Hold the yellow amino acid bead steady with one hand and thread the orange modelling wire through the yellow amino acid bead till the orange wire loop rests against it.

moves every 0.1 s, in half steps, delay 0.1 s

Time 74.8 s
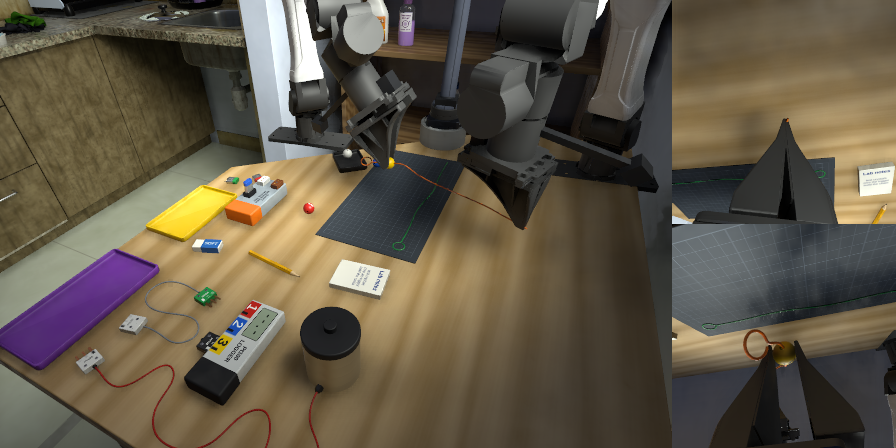C537 R519582403556578471548498588019 L558583360493600502427496432000

hold
hold
hold
hold
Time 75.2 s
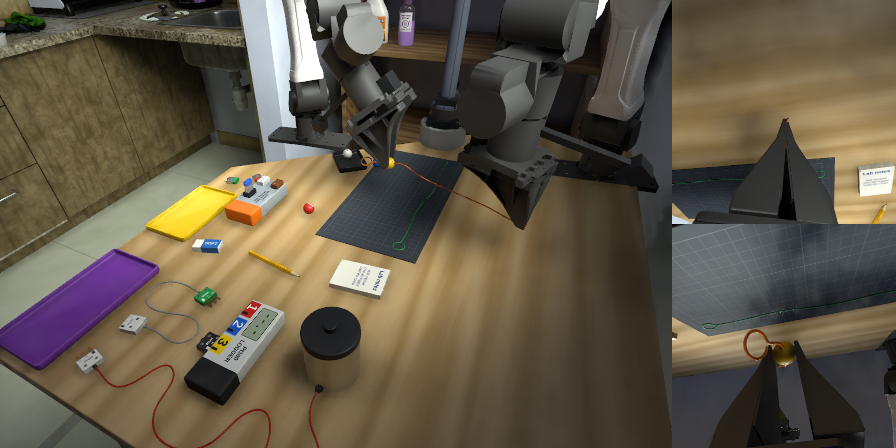C537 R519582403556578471548498588019 L558583360493600502427496432000

hold
hold
hold
hold
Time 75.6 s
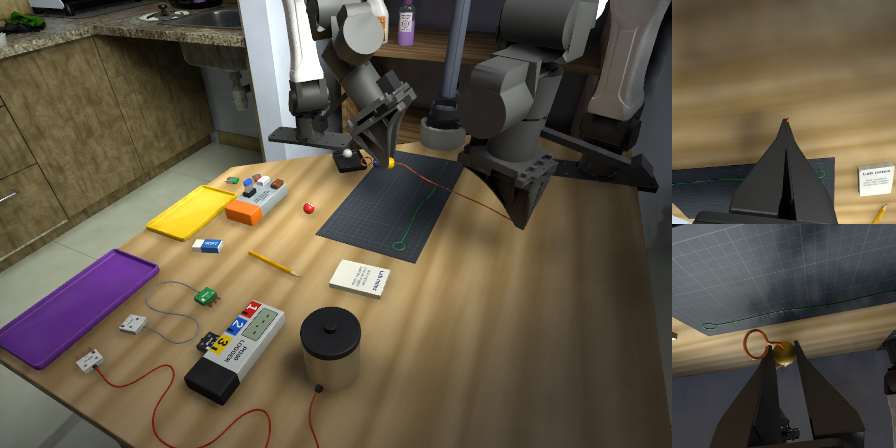C537 R519582403556578471547498588019 L558583360493600502427496432000

hold
hold
hold
R502498500500496500500 L500500500
